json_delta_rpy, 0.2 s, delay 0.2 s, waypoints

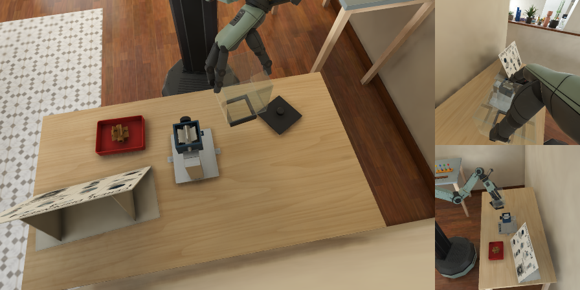R 685 287 1164, 42 20 -88, 42 -91 -1, 115, tips 20 -17 145, 28 126 149, 5 122 150, -16 122 145. Base. Camera 1094 282 1679, -39 -6 -92, -11 99 -3

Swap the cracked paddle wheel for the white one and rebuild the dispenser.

{"arm": {"position": {"x": 45.0, "y": -58.8, "z": 61.6}, "rotation": {"roll": 0.0, "pitch": 0.0, "yaw": -2.5}, "grip": 0.94, "thumb": {"thumb_x": -2.9, "thumb_y": 24.1, "thumb_z": 4.0}, "index": {"index_x": -1.0, "index_y": -19.1, "index_z": 5.0}, "middle": {"middle_x": 0.4, "middle_y": -10.2, "middle_z": 0.7}, "ring": {"ring_x": 0.1, "ring_y": -5.4, "ring_z": 0.9}}}
